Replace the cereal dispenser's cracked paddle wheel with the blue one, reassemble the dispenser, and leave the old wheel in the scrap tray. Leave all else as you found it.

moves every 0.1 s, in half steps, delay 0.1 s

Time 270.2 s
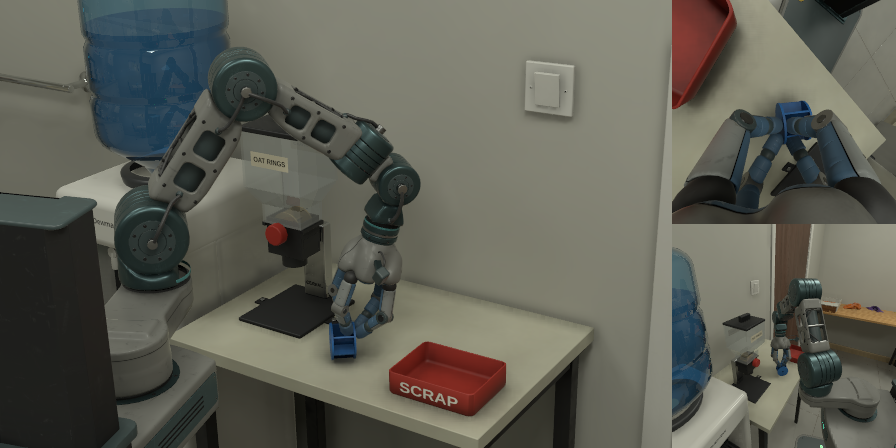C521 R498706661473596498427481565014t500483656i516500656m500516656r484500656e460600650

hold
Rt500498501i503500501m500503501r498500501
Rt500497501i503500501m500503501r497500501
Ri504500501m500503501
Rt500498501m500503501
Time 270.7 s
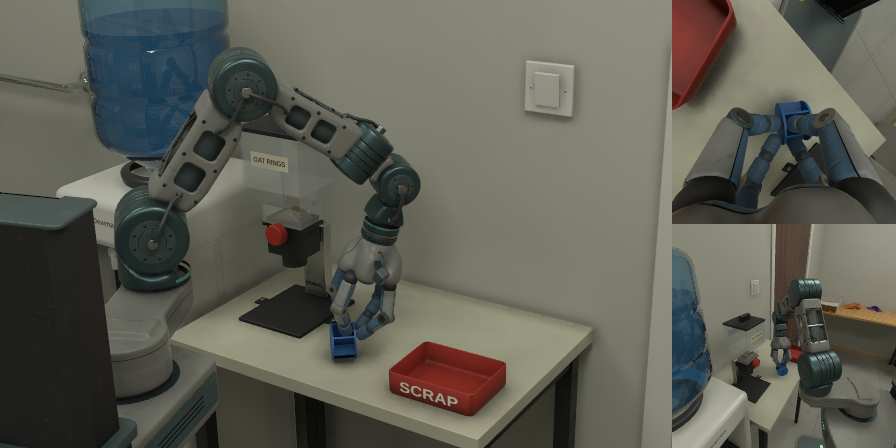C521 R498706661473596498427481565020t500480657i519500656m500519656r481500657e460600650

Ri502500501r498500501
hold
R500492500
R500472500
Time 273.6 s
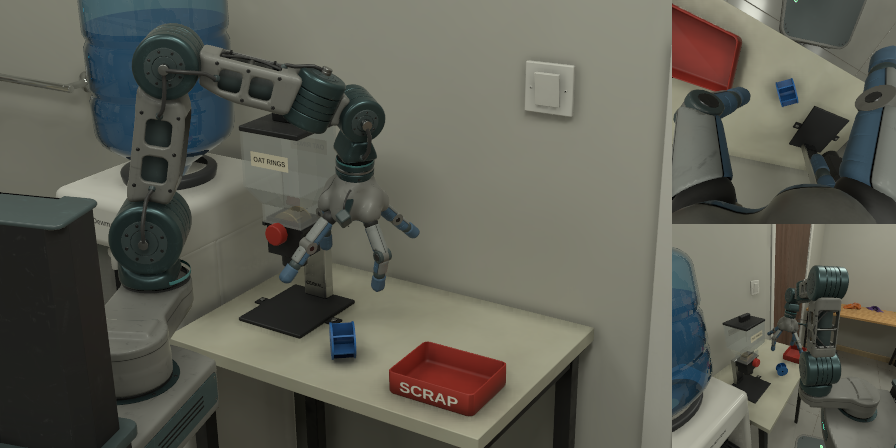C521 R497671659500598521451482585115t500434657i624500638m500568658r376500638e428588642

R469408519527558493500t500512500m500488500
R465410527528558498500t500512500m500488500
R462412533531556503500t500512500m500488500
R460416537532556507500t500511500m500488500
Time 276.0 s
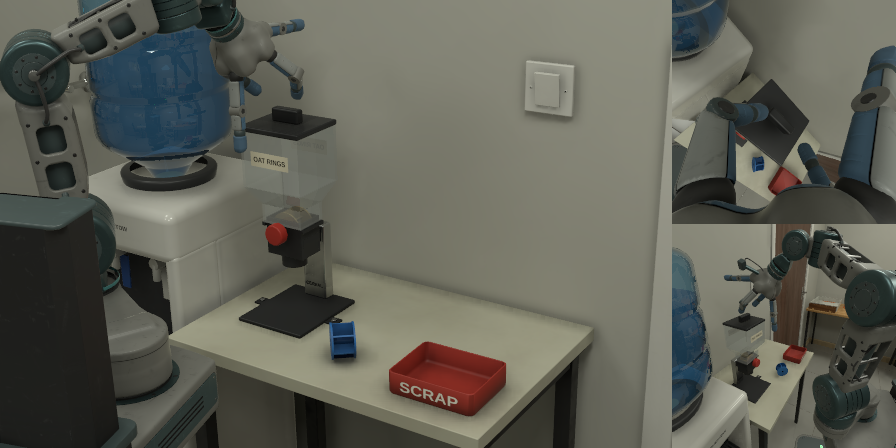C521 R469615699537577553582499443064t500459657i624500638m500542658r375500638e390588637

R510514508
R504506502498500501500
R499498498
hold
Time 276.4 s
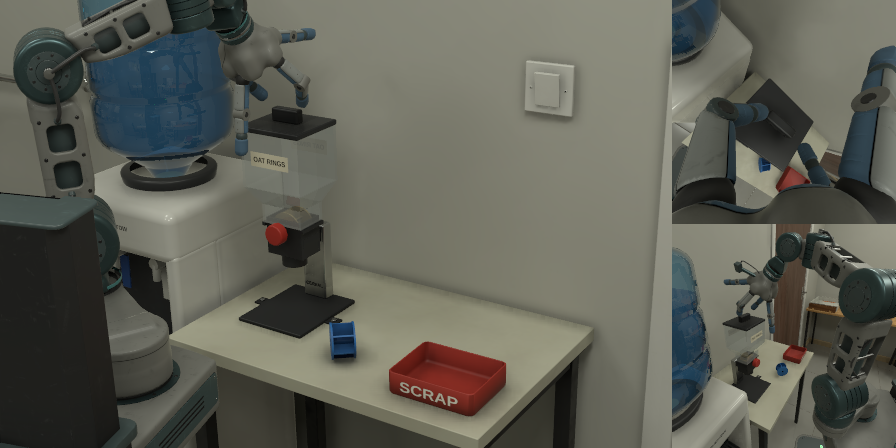C521 R470618701535579550582500443064t500459657i624500638m500542658r375500638e392588638

hold
R502510503
R505522507
R506530508
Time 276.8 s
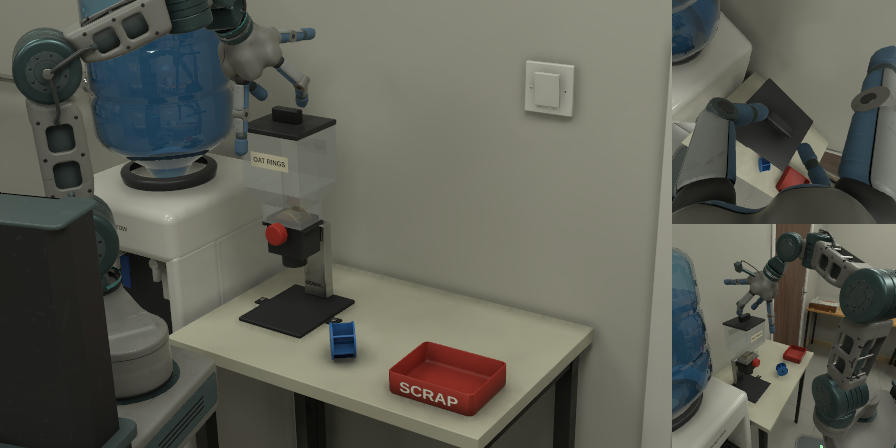C521 R471619701535579550582500443064t500459657i624500638m500542658r375500638e392588637

R506530508
R504526509
R503522508
R502512503
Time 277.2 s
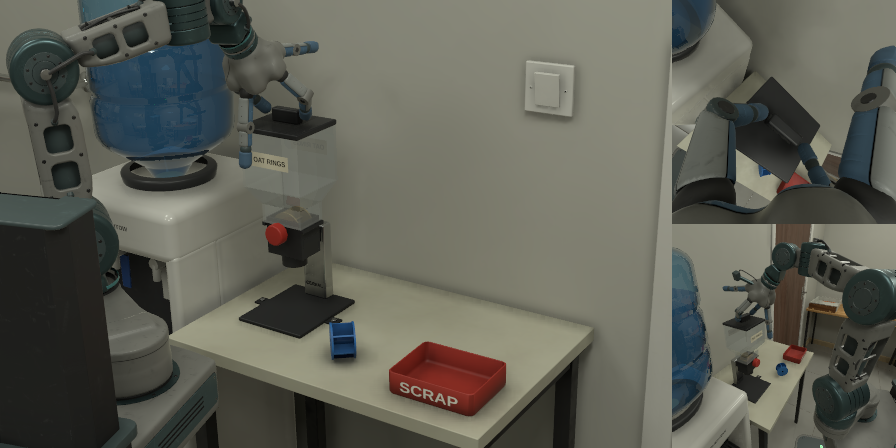C521 R472625703535579550582500443064t500459657i624500638m500542658r375500638e391588636

hold
hold
Rt500504500m500495500
hold
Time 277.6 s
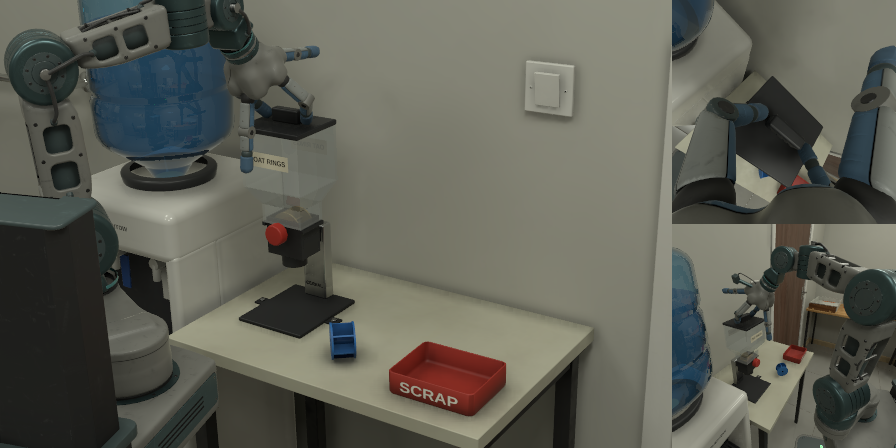C521 R472626703535579550582500443063t500459657i624500638m500541658r375500638e390588636

Rt500504500m500495500
Rt500504500m500495500
Rt500504500m500499500
Rt500504500
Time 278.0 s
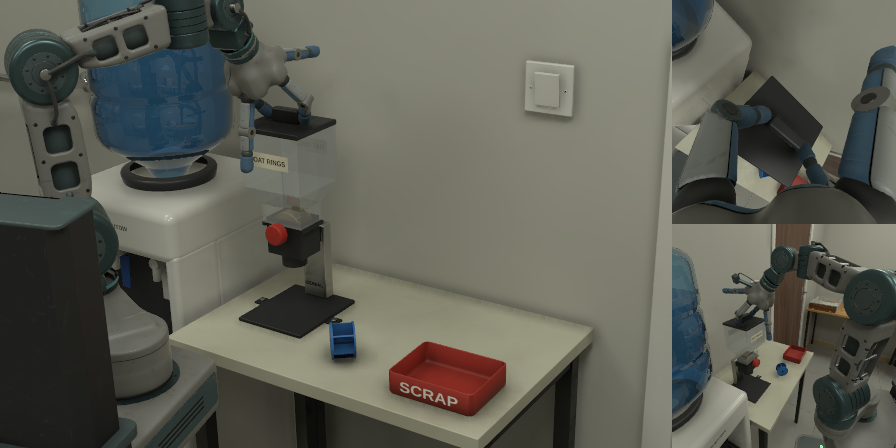C521 R472626703535579550582500443053t500465657i624500638m500537658r375500638e390588636

Rt500510497i499500501m500482494r503500503
Rt500520491i496500504m500464483r507500506
Rt500528485i493500506m500453472
Ri493500506m500455473r507500506
R500500500t500528486i493500505m500455473r507500505
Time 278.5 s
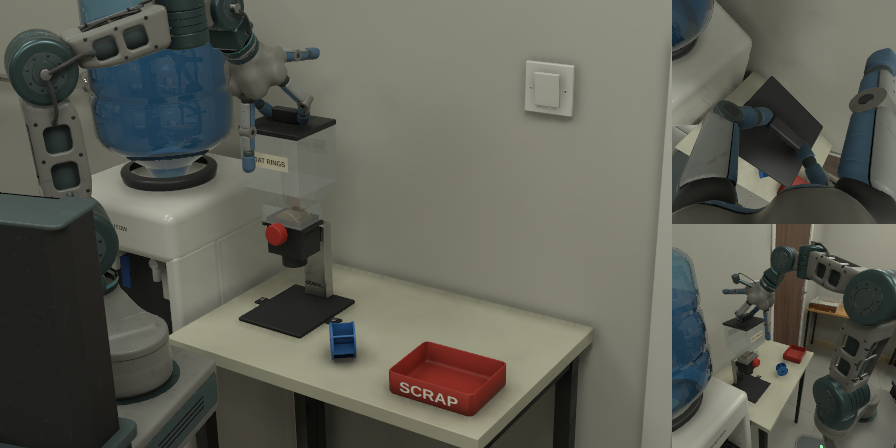C521 R472626703535579550582500443049t500467656i621500641m500535657r381500642e390588636

R500500500i493500505r507500505
Ri493500505r507500505
R500496500i493500505r507500505
R500480500500502500500i493500505r507500505
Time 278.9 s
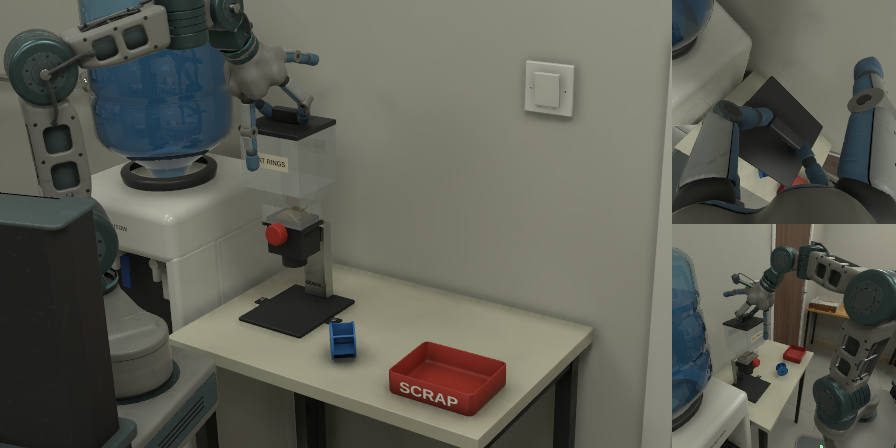C521 R472626703535579550582500443049t500467656i612500648m500535657r389500648e390588636

R502460499i493500504m500454473r506500503
R505450494i496500502r502500501
R517450486
R542464469i497500501r504500502
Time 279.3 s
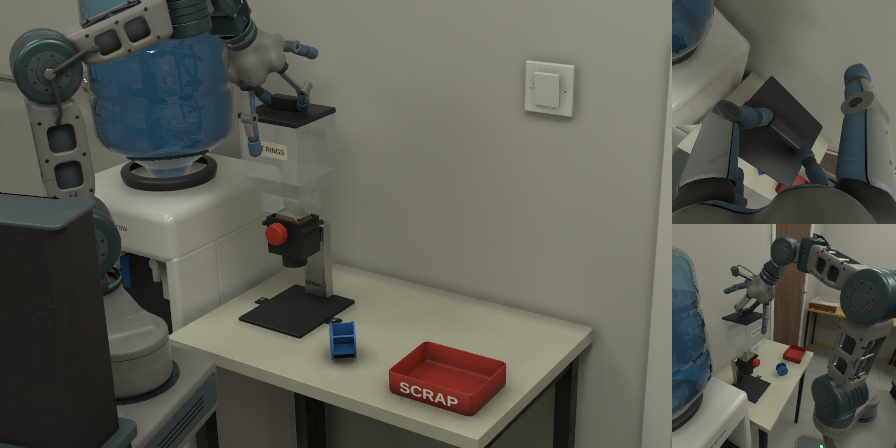C521 R473618703536579550581500442049t500467656i604500653m500535657r396500653e395588639

R566486452i496500502r504500502
R582514446i495500502
R585534451i496500502r503500501
R583550462
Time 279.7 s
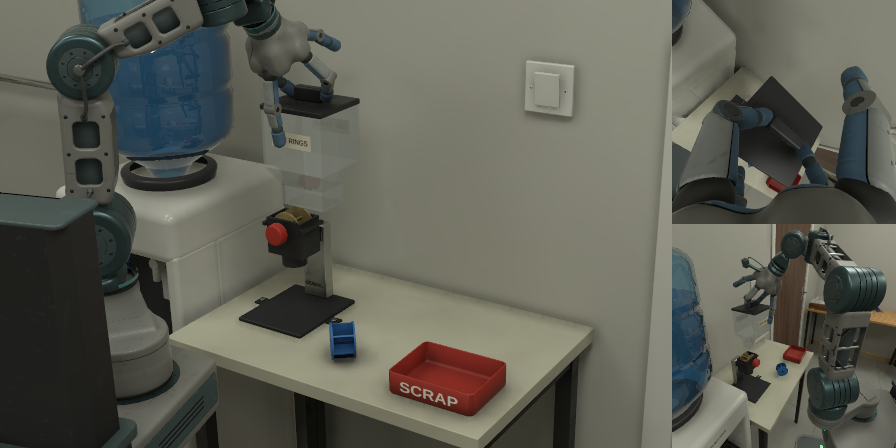C521 R487617693536579550581500442049t500467656i599500655m500535657r399500654e409588642

R580560468i498500501r503500501
R577566474
R573570479
R569576484e543516492
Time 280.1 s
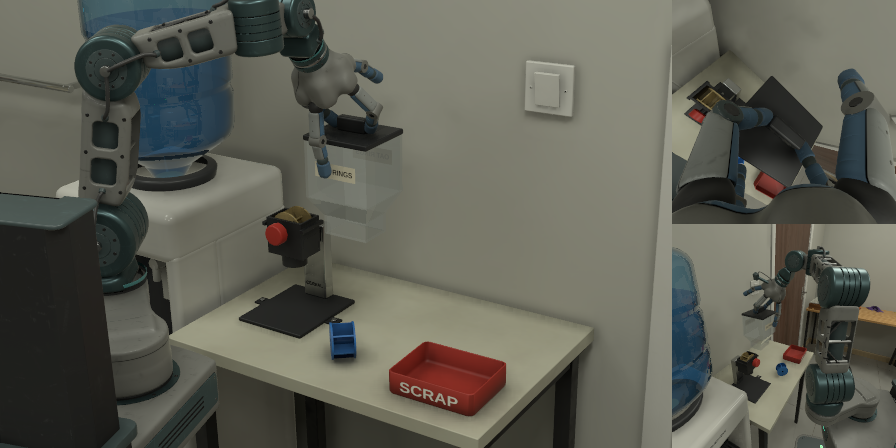C521 R504631687535579550582500442049t500467656i597500656m500535657r402500655e419589641

R565580489499500498500
R560582492
R560584495
R554584497500500500500
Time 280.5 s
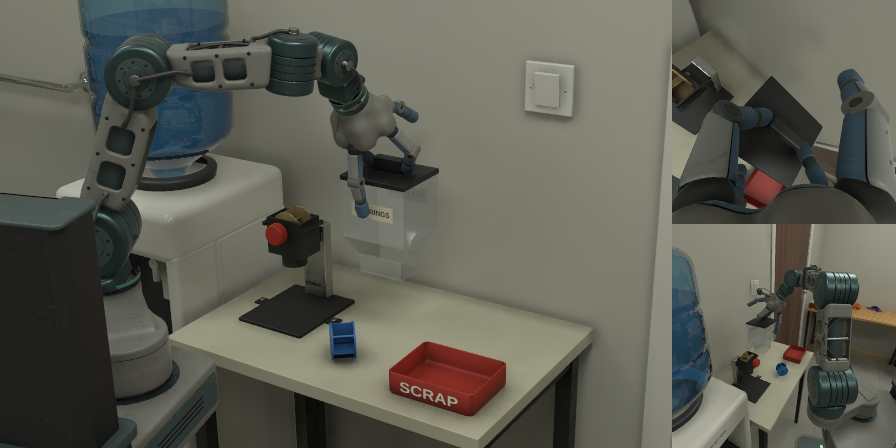C521 R518648685535579550582500443049t500467656i597500656m500535657r402500655e430593641

R548578499
R536564499
R523546501
R508522502
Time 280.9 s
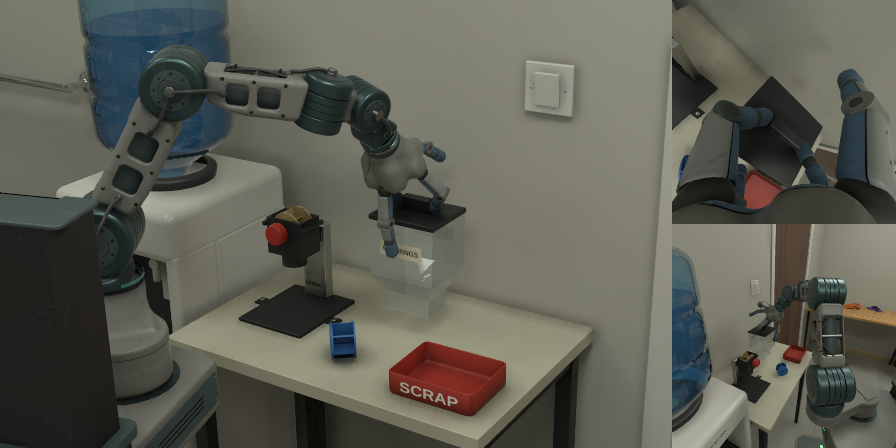C521 R527664685534579550582500443049t500467656i597500656m500535657r402500655e439597641

hold
hold
R499498498
R499500498
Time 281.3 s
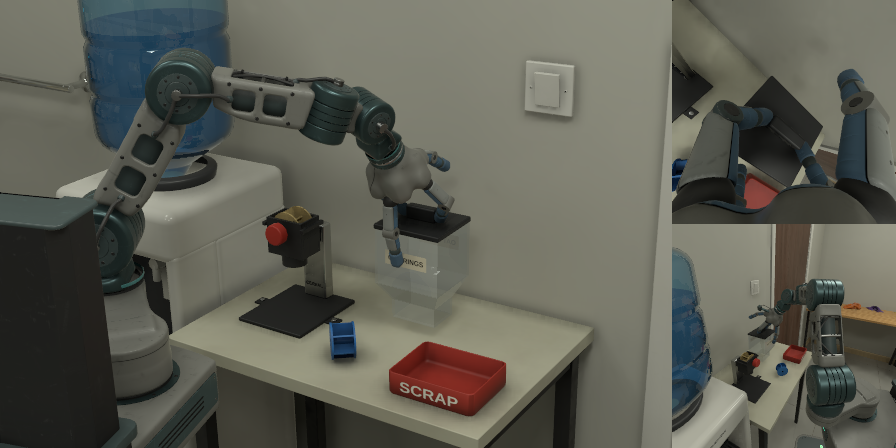C521 R528666685535579550582500443049t500467656i597500656m500535657r402500655e439598641

R499512498499500498500
R498524501
R498526501499502498500
R500520500t500521491m500463481
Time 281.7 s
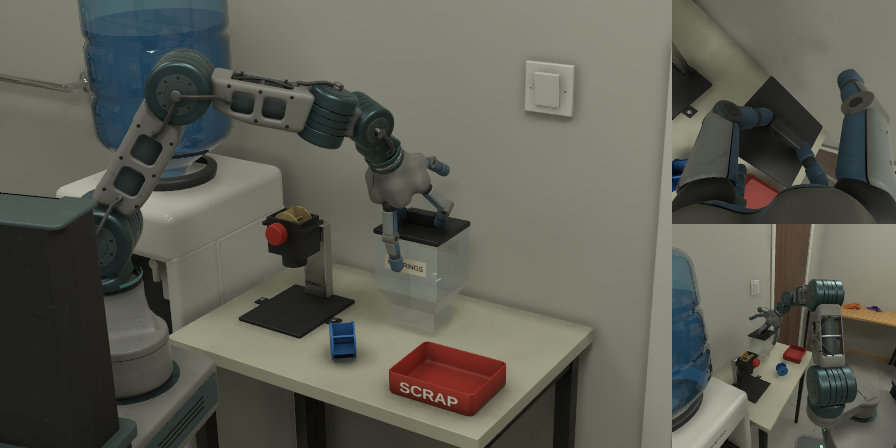C521 R528669685535579550582499443049t500467656i597500656m500535657r402500655e439598641

Rt500507498m500487496
Rt500499500m500501500
Rt500497500m500503500
Rt500495500m500504500
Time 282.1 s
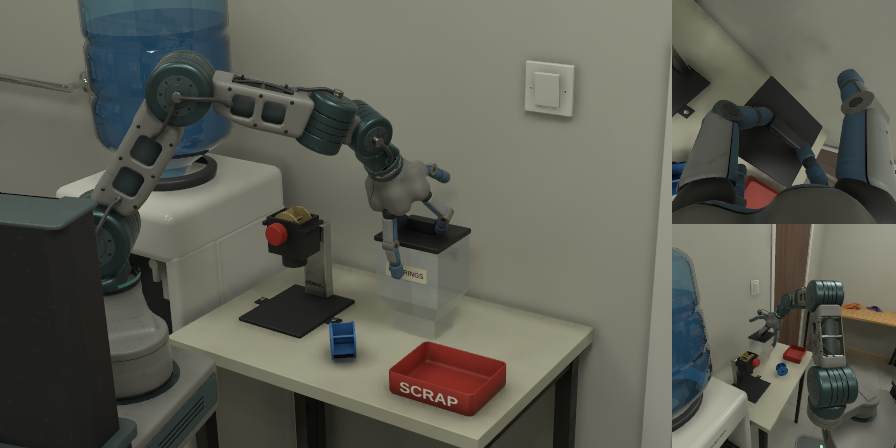C521 R528671685536579549581499442053t500466656i597500656m500538658r402500655e439598641

Rt500489500i513500493m500509499r488500493
Rt500491501i515500491m500509499r485500491
Ri518500489m500505500r481500488
R499496498i514500490m500501500r485500490
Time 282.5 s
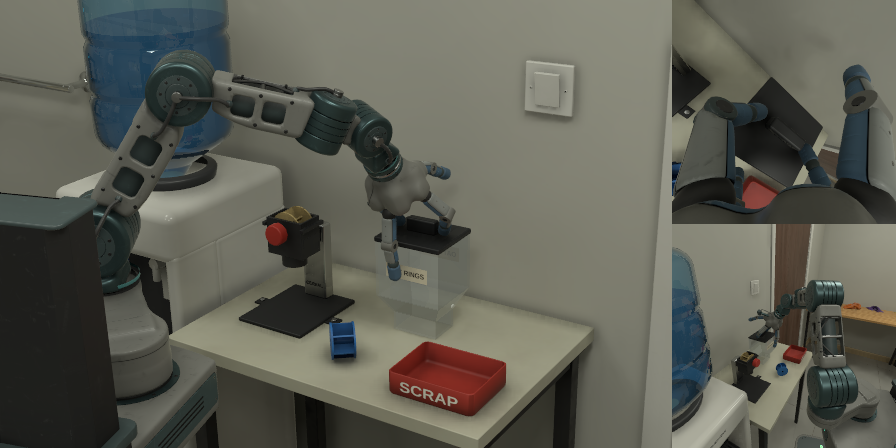C521 R528671685536579549582499442070t500456657i606500651m500545657r394500651e439598641

R494478492i511500491r489500492
R486460487t500507500i508500493m500493500r493500494
R466454490t500512500m500488500
R444460493498500501500t500507500m500492500
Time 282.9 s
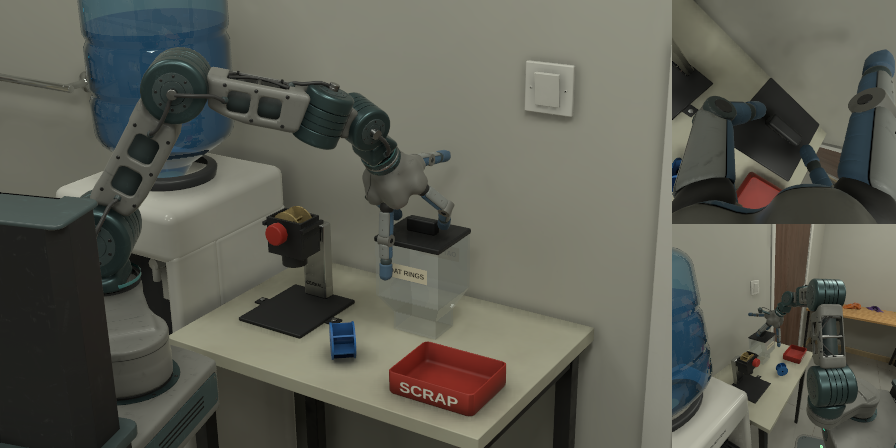C521 R525665683536579549581499442065t500459657i622500640m500543657r378500639e434596641

R421470502495500503500t500508498i499500500m500487497r501500501
R405480507492500506500t500502500i500500499m500496500r499500500
R399488512493498507500t500510497i498500502m500485495r502500502e411484491
R396494511493498507500t500499501i501500499m500500501r499500499
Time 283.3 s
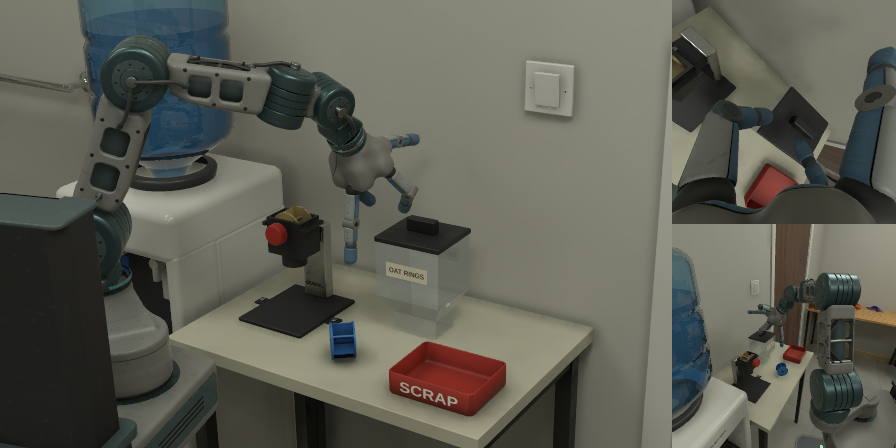C521 R508660684534582546582498442046t500467657i623500639m500532656r377500639e417591640

R396500511493500507500t500508498i498500502m500488496r502500502
R398504515492500506500t500496502i501500499m500507503r499500499
R399510516492500506500r499500499
R400516518493500507500
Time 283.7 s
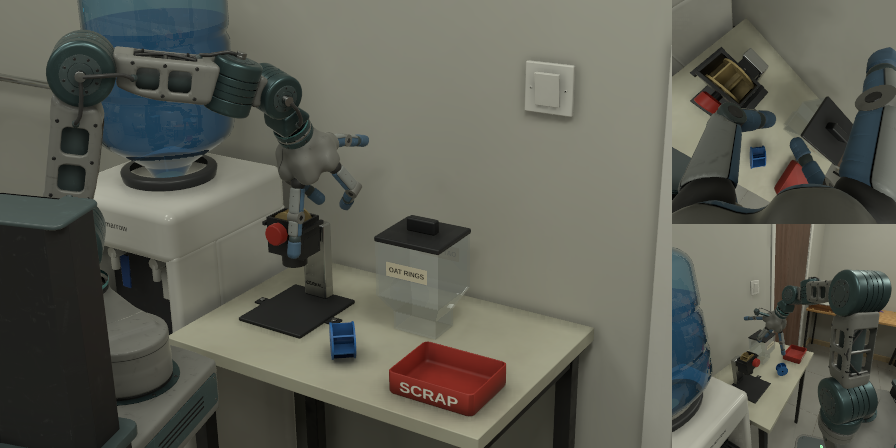C521 R485660686531585543582499442038t500470657i623500639m500527656r377500639e398588636

R406524519493500507500m500504501
R419530517493500505500t500499500
R443532516
R468530513
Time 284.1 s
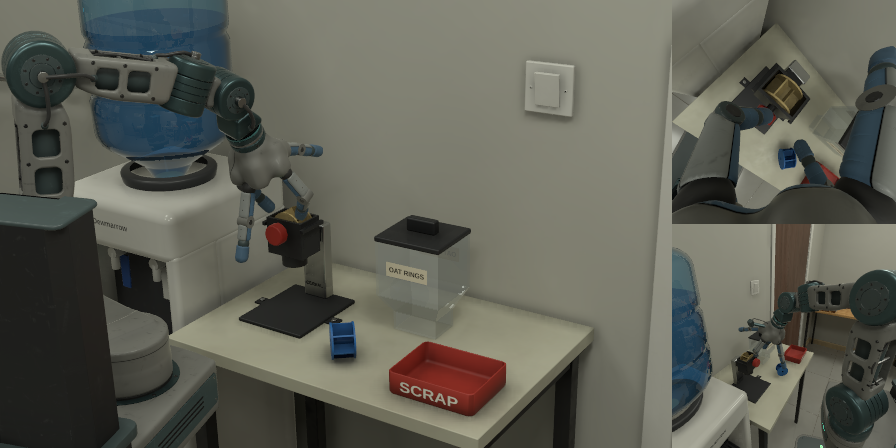C521 R467666690528588539582500442047t500467658i624500638m500533658r376500638e388588632

R487518506
hold
hold
hold
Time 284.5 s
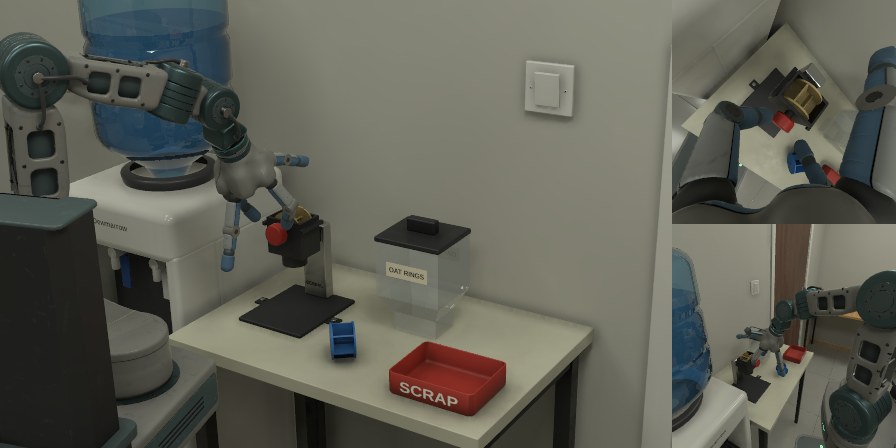C521 R464669691528588539582500442048t500467657i624500638m500534658r376500638e388588631

R501500502
hold
R502510503
R506524508
R508534511
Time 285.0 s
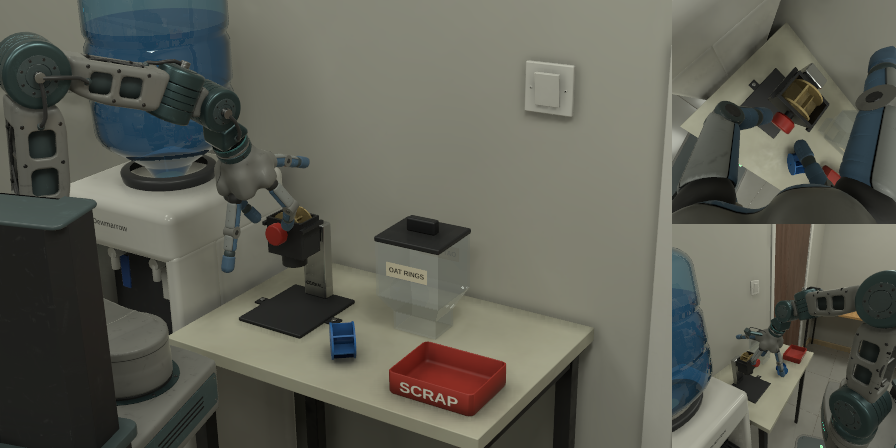C521 R464671692528588538582500442048t500467657i624500638m500534658r376500638e389588632

R509536513
R506526508
R502512503
hold
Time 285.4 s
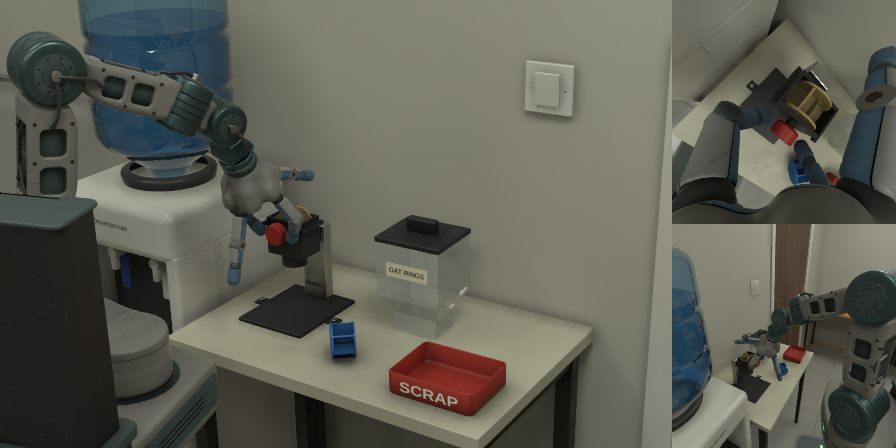C521 R466677694528588538582500442048t500467657i624500638m500534658r376500638e393588635

Rt500501500m500498500
Rt500505500m500495500
Rm500495500
Rt500505500m500495500
Rt500505500m500495500
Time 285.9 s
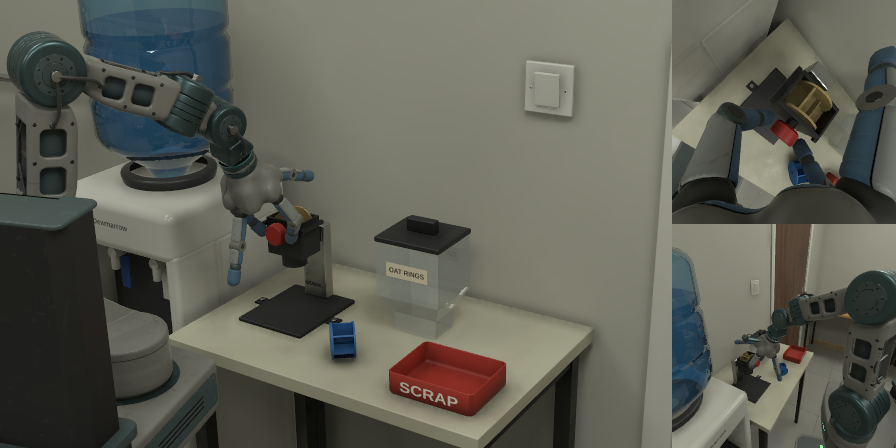C521 R466677694528588539582500442040t500471657i624500638m500530658r376500638e393588634

Rt500505500m500495500
Rt500501500m500499500
Rt500511494i497500503m500481491r501500501
Rt500522487i494500505m500465479r505500504
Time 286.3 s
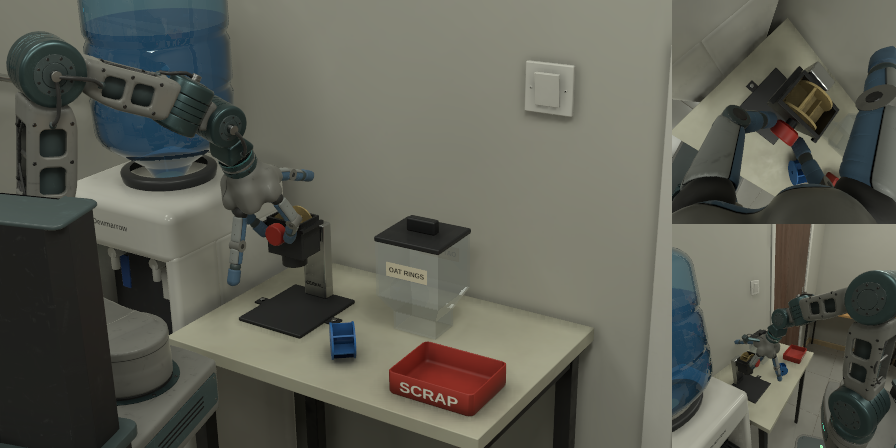C521 R465677694528588539582500442034t500474658i624500638m500527658r376500638e393588634

Rt500528483i493500506m500457470r507500506
Ri493500505r507500506
Rt500525486i493500505m500457470r507500505
Ri493500505r507500505
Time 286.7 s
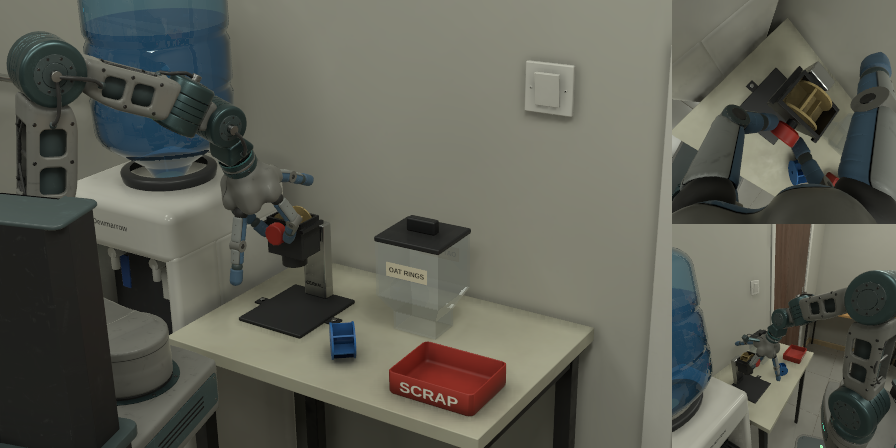C521 R466677694528588539582500442030t500477655i616500645m500526657r383500644e393588634

Ri493500505r507500505
Ri493500505r507500505
Ri493500504m500457469r507500505
R497500495499500503500i493500504
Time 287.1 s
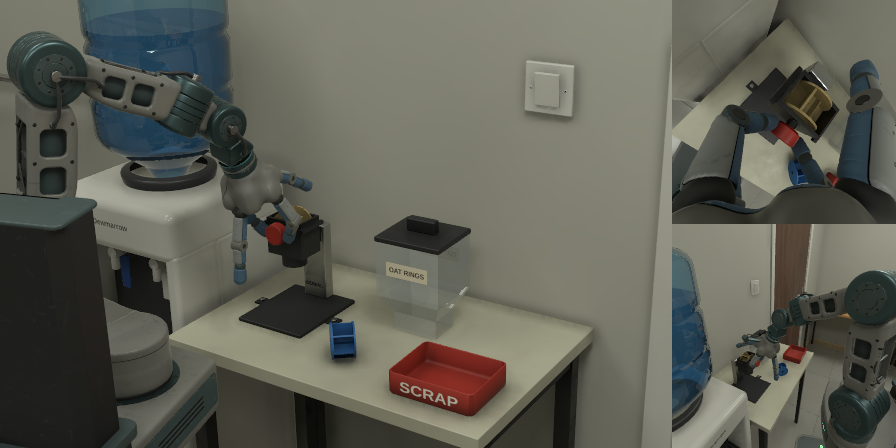C521 R466677694528588539582500442030t500477655i609500650m500526657r391500650e393588634

R491500487i493500504r502500501
R484498477i494500503r498500499
R478498469
R475500464i497500501r500500499e471498472
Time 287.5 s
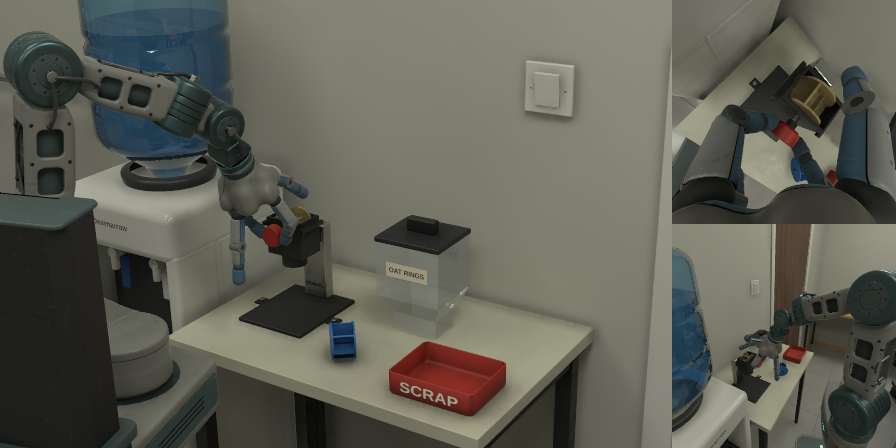C521 R464677691527588538582500442030t500477655i601500655m500526657r394500652e391588633

R471500459r499500499
R471498459r500500499
R475500464r504500502
R484500477r506500503
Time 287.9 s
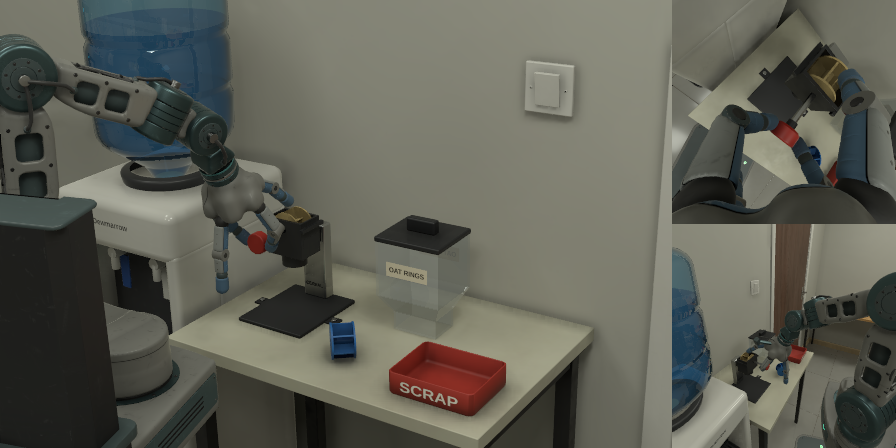C521 R458676683527588539582501442030t500477655i598500656m500526657r393500651e384588627

R492500489r507500504
hold
Rr505500502
hold
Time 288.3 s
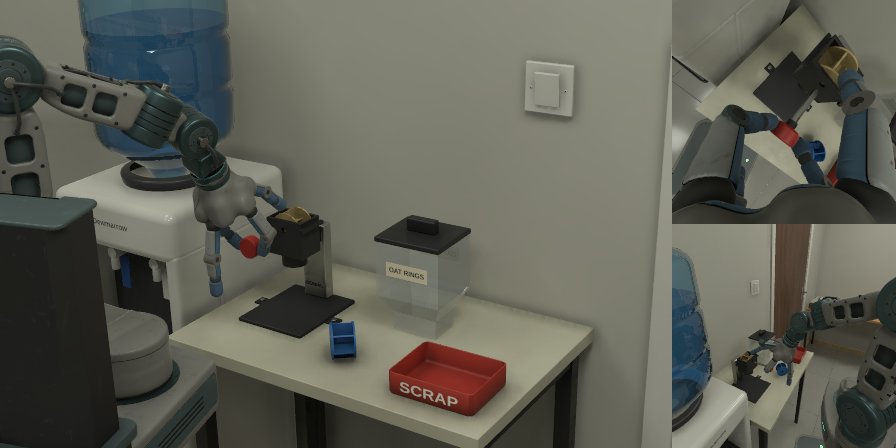C521 R455677680527588538582500442030t500477655i598500656m500526657r400500655e381588626

R498498497497496499500t500521490m500462475
R493498490496490498500t500518491m500465478
R490498485491482497500t500516493m500468481
R488500486484474494500t500515494m500470483
